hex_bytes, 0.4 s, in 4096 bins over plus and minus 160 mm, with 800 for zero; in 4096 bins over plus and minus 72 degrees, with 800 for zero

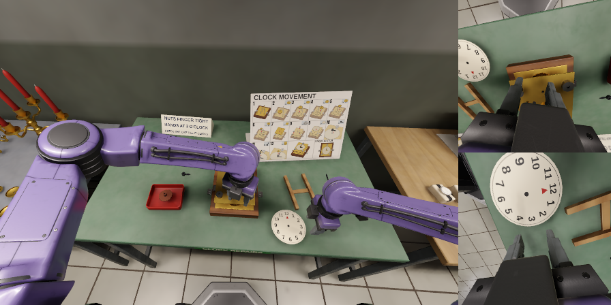R 286 645 223, 0 100 0, 6 0 100, 44. L 32 573 282, 0 100 0, -92 0 40, 44. Base. Head 0 50. Camera 695, 0 77 64, 100 0 0

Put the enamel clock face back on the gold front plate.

8008008008008008008908E54D98A77F980728C895800800800800800
